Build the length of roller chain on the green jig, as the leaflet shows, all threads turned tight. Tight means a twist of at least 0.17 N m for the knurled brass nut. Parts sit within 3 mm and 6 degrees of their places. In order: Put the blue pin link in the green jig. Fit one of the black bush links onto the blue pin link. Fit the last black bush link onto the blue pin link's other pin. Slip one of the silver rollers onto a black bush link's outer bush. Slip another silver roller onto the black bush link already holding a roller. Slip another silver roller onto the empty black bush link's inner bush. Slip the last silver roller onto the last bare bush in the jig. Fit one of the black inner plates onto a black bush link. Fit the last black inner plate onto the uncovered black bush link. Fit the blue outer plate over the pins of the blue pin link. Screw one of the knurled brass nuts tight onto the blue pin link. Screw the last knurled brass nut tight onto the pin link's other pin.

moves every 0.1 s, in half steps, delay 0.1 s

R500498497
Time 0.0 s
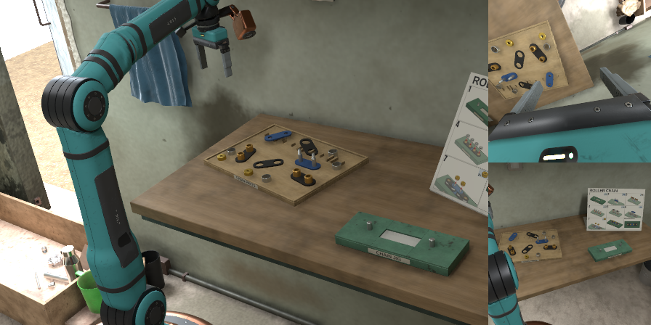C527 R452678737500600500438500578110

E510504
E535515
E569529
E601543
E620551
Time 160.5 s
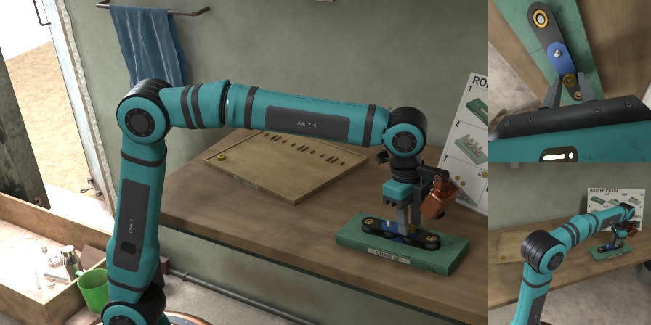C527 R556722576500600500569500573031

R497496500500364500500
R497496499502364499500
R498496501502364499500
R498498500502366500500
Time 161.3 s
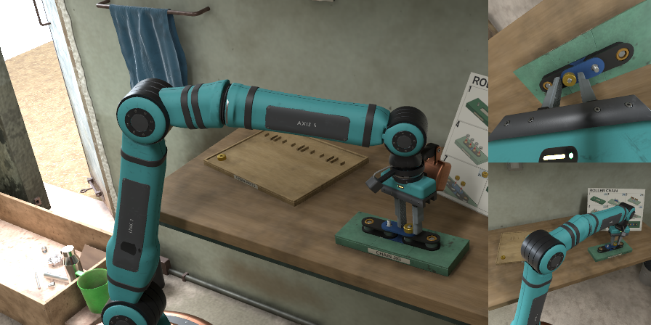C527 R556722576500600500429500571031

R497498500500372500500
R497498499500408500500
R497498499500448500500
hold
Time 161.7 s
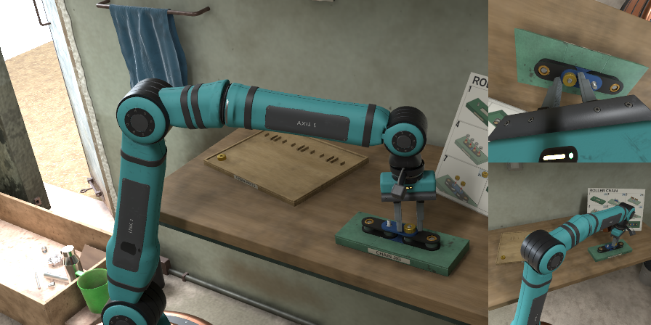C527 R556722576500600500401500513031

R498496500500496500469
hold
hold
hold
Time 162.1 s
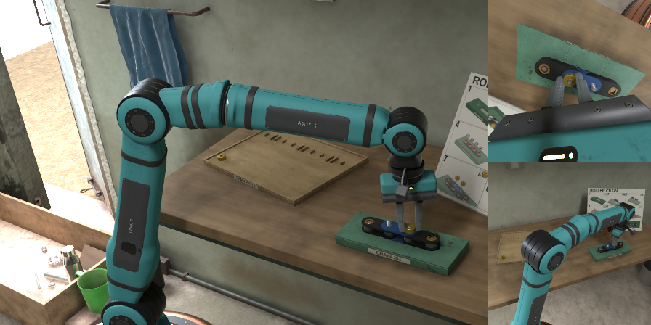C527 R556722576500600500400500508023

R496496500500508500500
R496496500500544500500
R496496500500584500500
R498496500500616500500
R498496501500630500500
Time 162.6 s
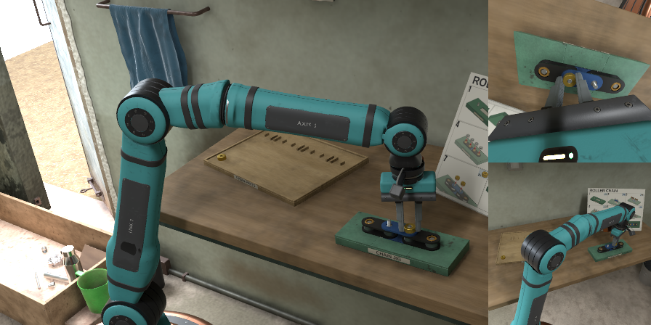C527 R556722576500600500404500528023

R498496501500634500500
R498496501500634500500
R499496501500634500500
R497496501498634499500
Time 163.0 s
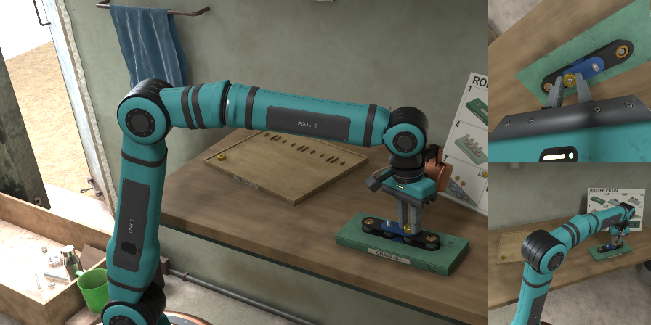C527 R556722576499600500448500586023

R497496501499636497500
R498496500498636498500
R498496500500636500500
R498496500500634500500
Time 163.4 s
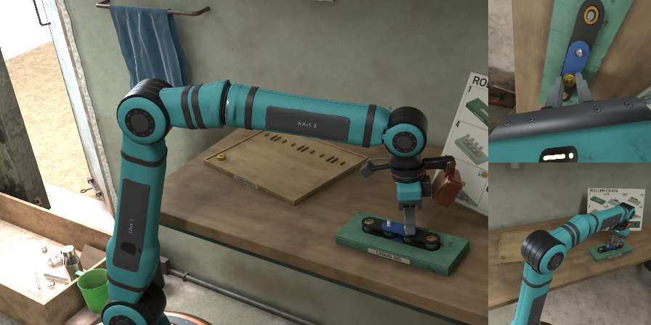C527 R556722576500600500523500597023

R498496501500634500500
R497496500500634500500
R497496500500636500500
R497496501500636500500
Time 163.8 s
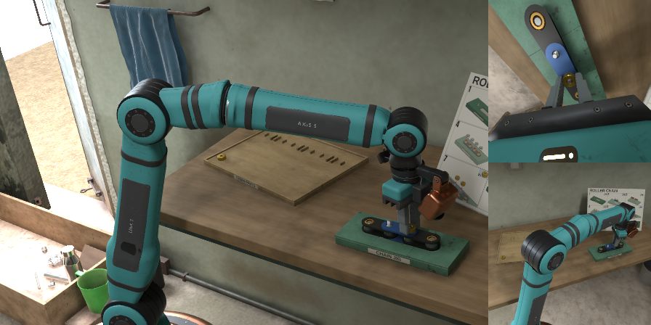C527 R556722576500600500584500555023

R497496501497636501500
R496496499498636502500
R496496500500636500500
R496496501500636500500
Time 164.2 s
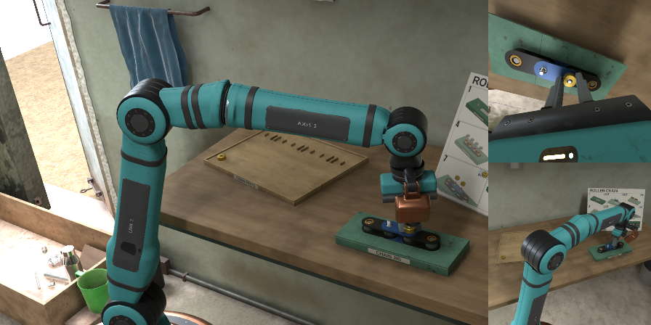C527 R556722576500600500598500481024

R496496502500636500500
R497496502500636500500
R497498500500636500500
R497498501500628500500
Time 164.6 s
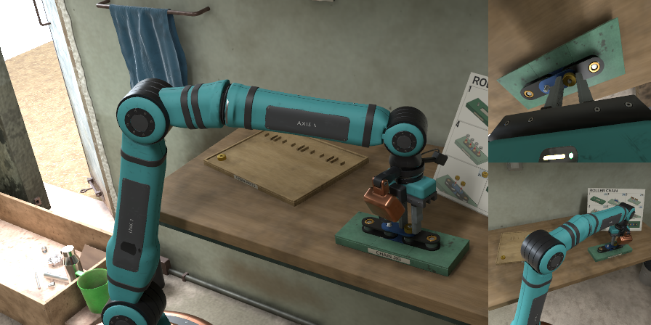C527 R556722576500600500557499418024

R497498501502594501500
hold
hold
R496498500500506500500
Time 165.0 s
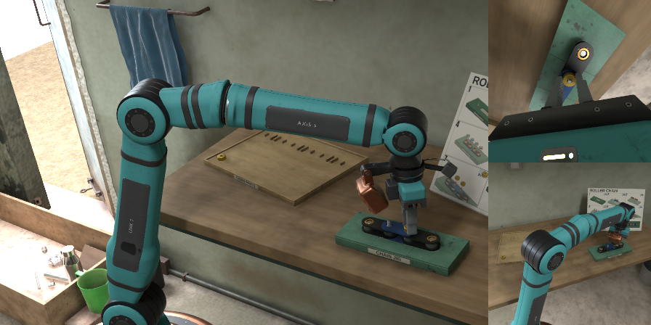C527 R556722576500600500503500400024

hold
hold
hold
R496498500500502500512
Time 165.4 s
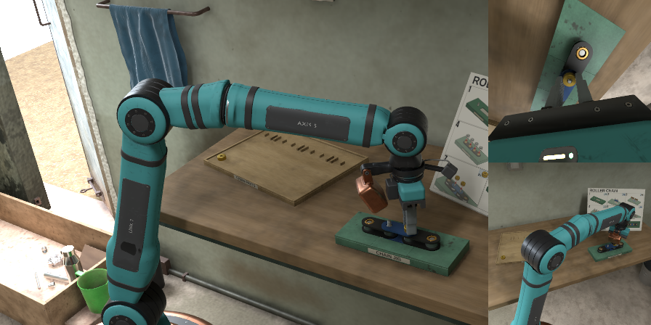C527 R556722576500600500501500400023

hold
hold
R498496500500500500500
R498492500
R498482502
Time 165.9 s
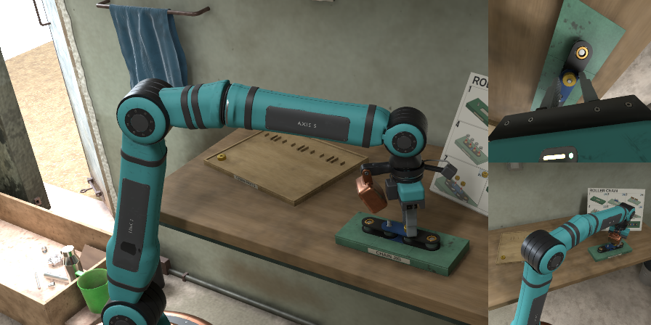C527 R556722576500600500500500400035

R494470506500498500500
R488456512500494500500
R474452528500486500500
R455458552500474500500
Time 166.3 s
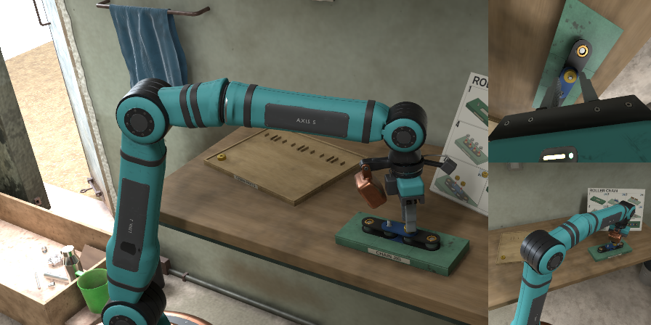C527 R556718577500600500501500400035

R438470574500462498500
R424480591500454498500
R415486598500450500500
R413490603500448500500
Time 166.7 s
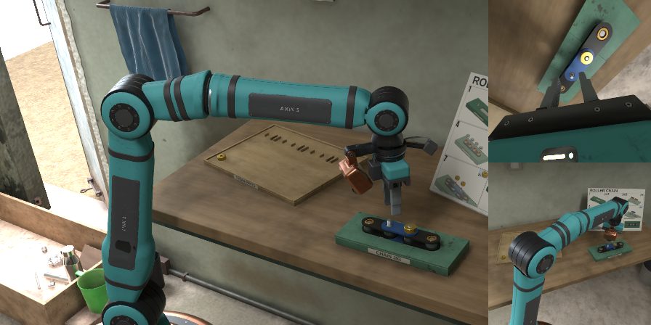C527 R547713587500600500519500402035

R412492604500448500500
R410494604502448501500
R410496605502448501500
R410498604502446501500
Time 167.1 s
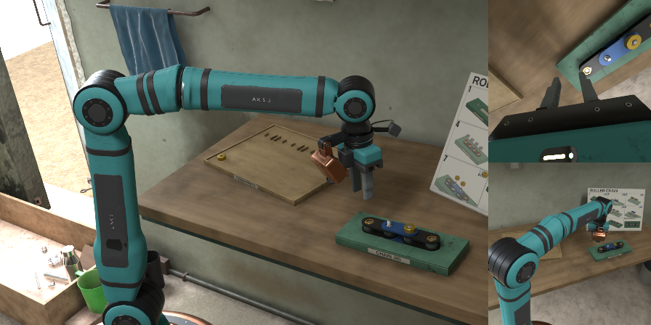C527 R533712604500600500547499412035

R410498604500446500500
R412498604500446500500
R412500603500448500500
R412502605501448501500
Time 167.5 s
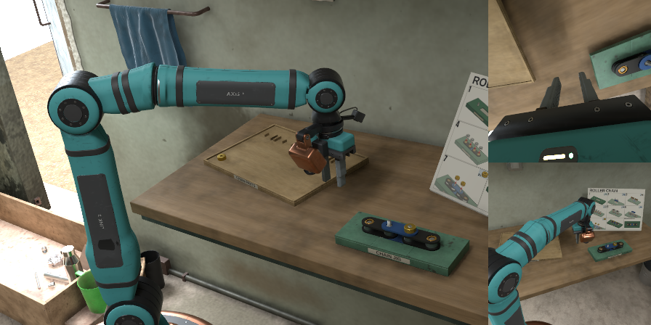C527 R519712621500600499572499430035

R411504603501448502500
R411506603501448502500
R411506603500448500500
R412506605502448499500
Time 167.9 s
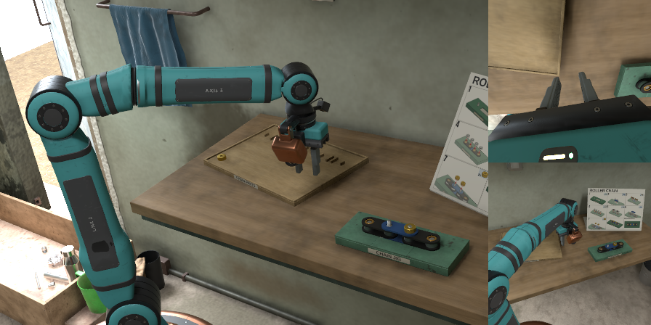C527 R505713638500600499589500455035

R411508604502446499500
R412510603503446501500
R413512604502448501500
R414514604502448502500
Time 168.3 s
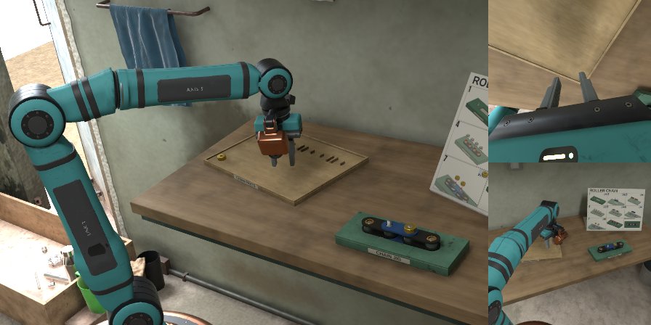C527 R491715656501600499599499484035

R413514604502448500500
R414516604502448500500
R414516603502448500500
R413518603502448500500
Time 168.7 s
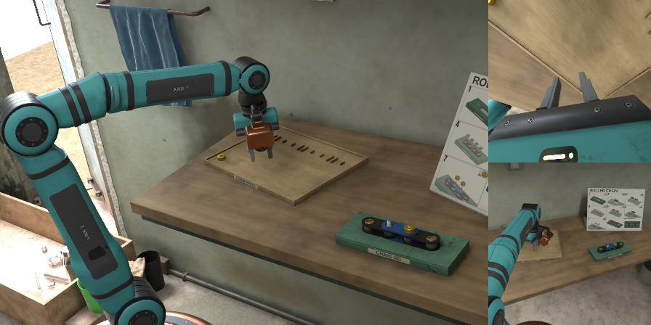C527 R476718673500600499599500513035

R413520602502448502500
R413520604501448502500
R417520601501448503500
R419522599502450501500
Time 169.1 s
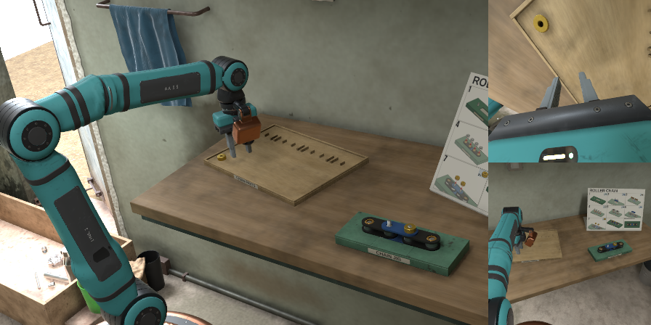C527 R462721690500600499591500542035

R429520586502456501500
R444516566502468501500
R463508542502480501500
R482504522
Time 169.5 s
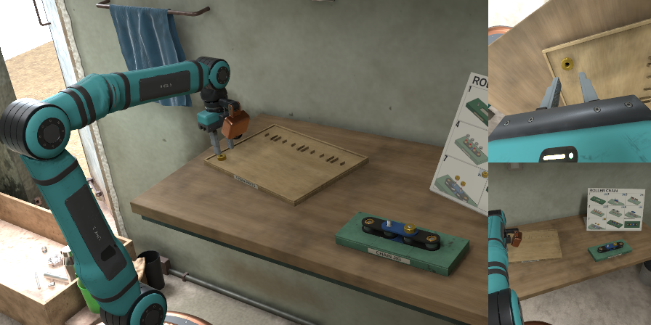C527 R450725704500600499577500564035

R492500509
hold
hold
hold
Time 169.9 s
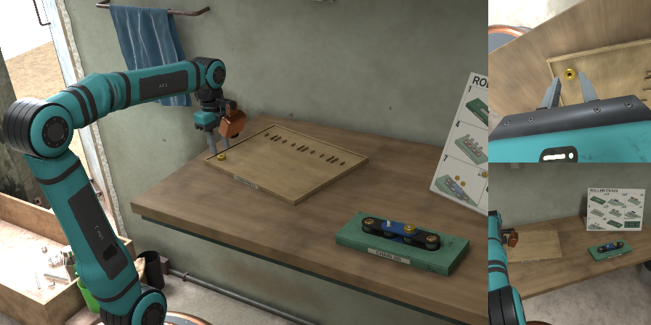C527 R448725707500600500574500567035

hold
hold
R500498497
hold
R501500496
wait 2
